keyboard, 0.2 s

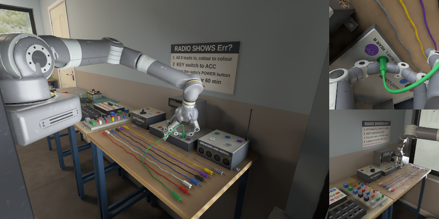R 98 403 856, -10 98 18, -99 -9 -7, 6, tips 0 -18 156, 30 96 175, 0 11 159, -30 96 176. Base. Camera 1323, 0 29 96, 100 -1 0

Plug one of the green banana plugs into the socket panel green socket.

> f5 x6 index 0 -1 1
